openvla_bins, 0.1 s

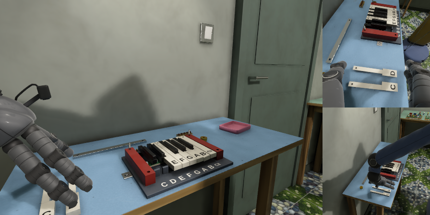R -193 123 347, 52 73 45, 55 12 -83, 152, tips 0 -92 176, 15 91 178, -15 90 178. Base. Camera 1047, -1 -98 -20

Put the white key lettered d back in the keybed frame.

128 129 128 128 128 128 255 128 128 128 128 128 128 128 128 128 128 128 128
